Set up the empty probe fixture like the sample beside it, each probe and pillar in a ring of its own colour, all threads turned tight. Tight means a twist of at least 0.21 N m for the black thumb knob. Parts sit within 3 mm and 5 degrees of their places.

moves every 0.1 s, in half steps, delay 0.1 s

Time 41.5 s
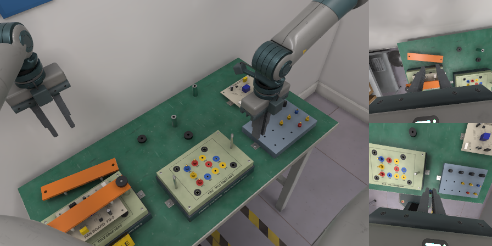C551 R540673376501600500580499560010e612580418 L411645368500600500580500560036e419584283

R354500409e324500455
R355514410e330512447
R370532421
R398550436
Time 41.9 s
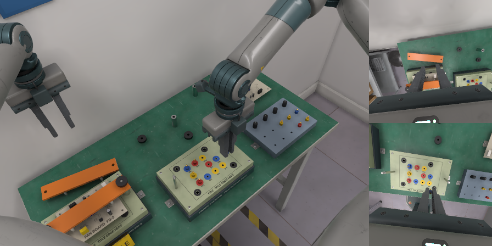C551 R515674361501600500580499560010e581578411 L411645368500600500580500560036e419585283

R432558459
R468556480
R489542494
hold
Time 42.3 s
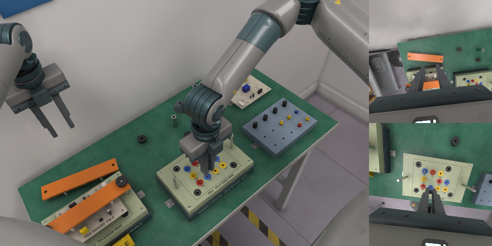C551 R504683354501600500580500560010e565585406 L410645367500600500580500560036e419585283

hold
hold
hold
hold
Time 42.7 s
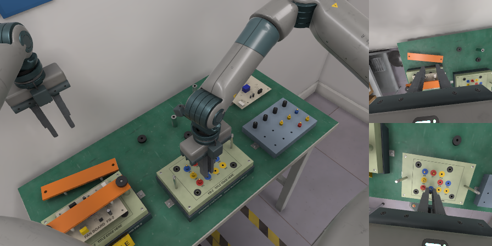C551 R504685354500600500580500561010e564587406 L411645367500600500580500560036e419585283

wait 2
R506498500
hold
R506498500
hold
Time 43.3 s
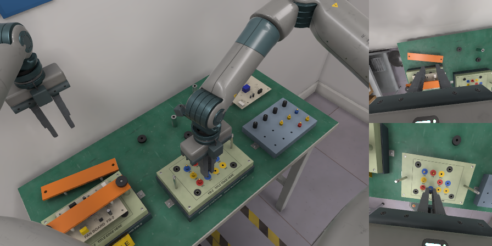C551 R504685354500600500580500560010e564587406 L411645367500600500580500560036e419585283

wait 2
R503502500
R503504500
R503510500
R503514500
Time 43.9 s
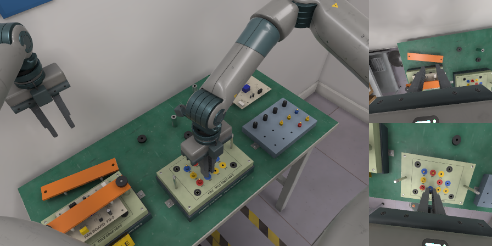C551 R504685354500600500580500561010e564587406 L411645367500600500580500560036e419585283

R504524499
R504530499
R504528499
R503520500
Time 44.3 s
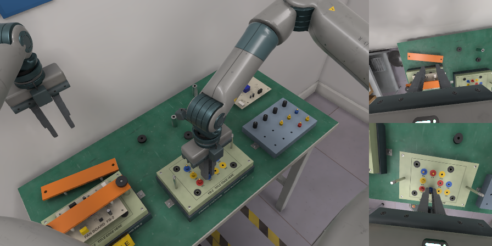C551 R504689354500600500580500560010e564590407 L411645367500600500580500560036e419585283

hold
hold
hold
R503500500500500500510
